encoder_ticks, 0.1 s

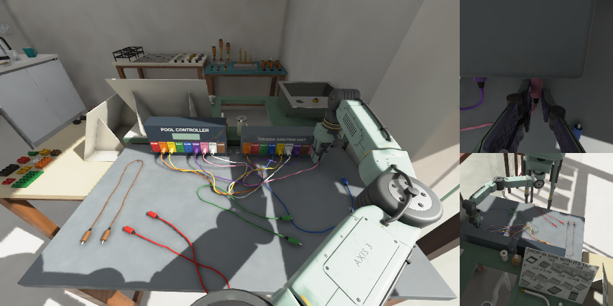R joints 60 96 -83 56 92 -97 -4, 798 -346 50, 3 0 -100, 2 -100 0, 13. Torso joints 596. Base. Camera 242 2 516, 77 2 -63, 2 -100 0
2727,3144,1099,2684,3091,942,1999,13,596,0,0,2048

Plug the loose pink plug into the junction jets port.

2716,3145,1100,2670,3089,941,1995,0,596,0,0,2048
